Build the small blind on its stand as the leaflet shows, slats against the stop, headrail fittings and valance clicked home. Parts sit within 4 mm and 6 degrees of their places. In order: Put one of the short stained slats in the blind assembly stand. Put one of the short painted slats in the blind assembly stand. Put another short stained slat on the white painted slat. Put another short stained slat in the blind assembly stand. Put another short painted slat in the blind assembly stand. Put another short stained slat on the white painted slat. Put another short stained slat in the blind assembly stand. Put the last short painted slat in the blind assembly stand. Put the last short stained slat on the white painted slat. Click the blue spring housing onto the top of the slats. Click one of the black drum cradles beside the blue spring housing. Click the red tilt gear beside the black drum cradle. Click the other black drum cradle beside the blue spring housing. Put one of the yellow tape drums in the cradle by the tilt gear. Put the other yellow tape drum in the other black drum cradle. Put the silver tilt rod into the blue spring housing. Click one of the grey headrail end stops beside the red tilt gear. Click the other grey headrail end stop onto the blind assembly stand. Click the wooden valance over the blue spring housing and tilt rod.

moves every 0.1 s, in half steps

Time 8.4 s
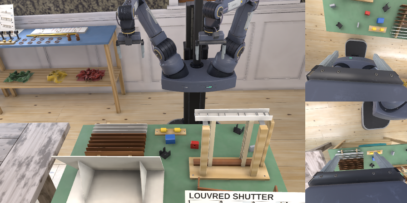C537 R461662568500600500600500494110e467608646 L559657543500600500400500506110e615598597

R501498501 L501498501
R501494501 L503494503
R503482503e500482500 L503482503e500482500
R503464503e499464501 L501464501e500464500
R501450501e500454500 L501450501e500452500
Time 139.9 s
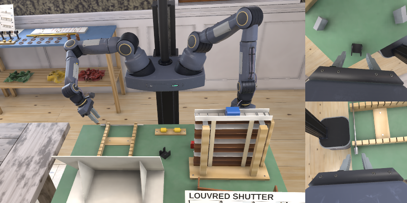C537 R406743542547588497493500400034e371666618 L599742518500600500426500568064e599609543

hold
hold
L500512503
L498528504
L498538504
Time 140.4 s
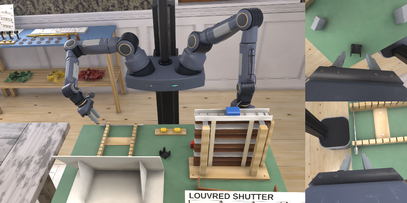C537 R406743542547588497493500400034e371666618 L599745519500600500426500568064e599611541

L500540503499500499500
L501538501
L501534501
L501522501
hold
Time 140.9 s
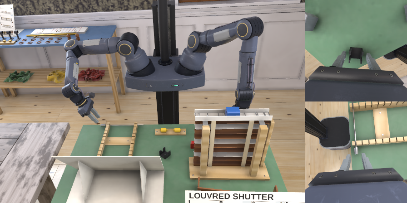C537 R406743542547588497493500400034e371666618 L598754519500600500426500568064e598619535

hold
L500498500500500500460
L501500501500500500460
L501500501500500500460
L501498501500500500460
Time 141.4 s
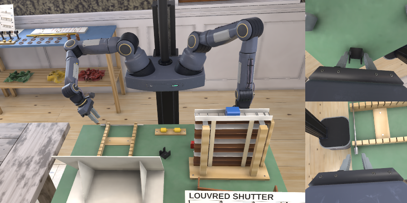C537 R406743542547588497493500400034e371666618 L599754519500600500426500568041e598619535

L500498500500500500460
hold
hold
hold
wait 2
L501476501
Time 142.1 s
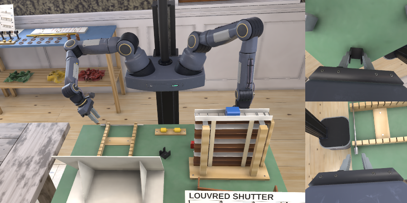C537 R406743542547588497493500400034e371666618 L598754518500600500426500568039e598619535

L500450500
L496422487500494500500
L493408471500488500500
L491402460500484500500
L490404453501482501500
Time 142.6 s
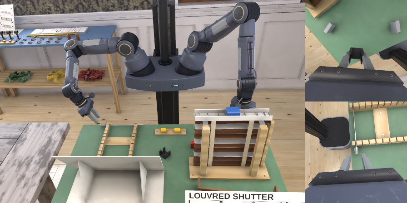C537 R406743542547588497493500400034e371666618 L597732512501600500421501561039e595604545

L489400448501480501500
L490402450500480500500
L491404451499480501500
L491406451499480501500
L490404450500480500500
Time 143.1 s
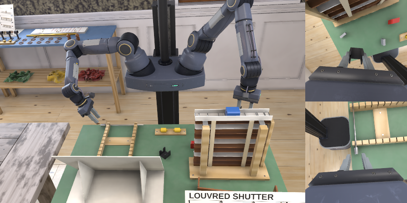C537 R406743542547588497493500400034e371666618 L594707499500600500411500545039e590594554

L490402450500480500500
L489402451500480500500
L490404453500480500500
L490404450500480500500
L493406450500480500500
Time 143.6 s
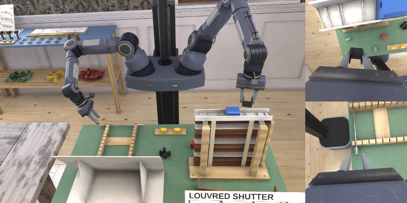C537 R406743542547588497493500400034e371666618 L591681485500600500404500528039e585589556

L491410441500480500500
L490420434500480500500
L488448417500480500500
L488476409500480500500
L492502424499484501500
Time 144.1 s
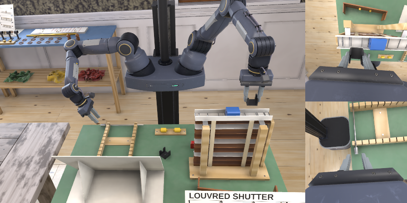C537 R406743542547588497493500400034e371666618 L588667465500600501401500511039e580596544

L496512450499490501500
L500518476
L502522493
L503518500
L503510503
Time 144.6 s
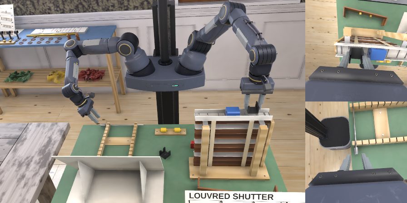C537 R406743542547588497493500400034e371666618 L587671460500600500400500508039e579602537

L501504501
hold
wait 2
L503500503500498500500
L503504503
L503508503
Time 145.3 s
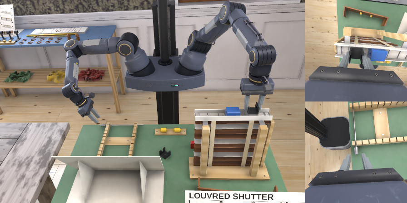C537 R406743542547588497493500400034e371666618 L587672460500600500400500507039e579602537

L503510503
L503512503
L503512503
L501510501
L501508501
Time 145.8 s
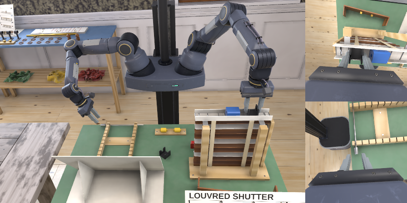C537 R406743542547588497493500400034e371666618 L588675460500600500400500507039e579602537

L500508503
L500510503
L501510501
L503510503
L503510503
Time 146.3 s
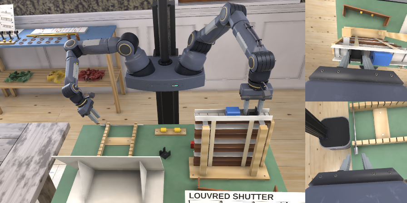C537 R406743542547588497493500400034e371666618 L587678460500600500400500507039e579603536

L501510501
L501514501
L501520501
L501524501
L501526501
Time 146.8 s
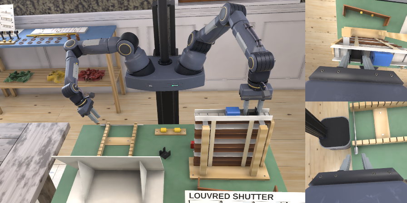C537 R405743542547588497493500400034e371666617 L587678460500600500400500507039e579603536

L501528501
hold
L503500500
hold
hold
hold
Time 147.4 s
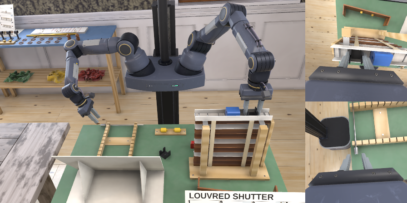C537 R406743542547588497493500400034e371666617 L587678460500600500400500507039e579603536

hold
hold
L501498501
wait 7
L501498501500500500515
hold
hold
hold
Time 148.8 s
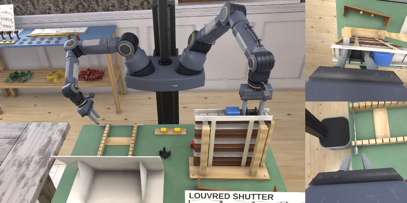C537 R406743542547588497493500400034e371666618 L587678460500600500400500507054e579603536

L501496504
L501480504
L499462511500500500508
L492462542
L483476577500502500500
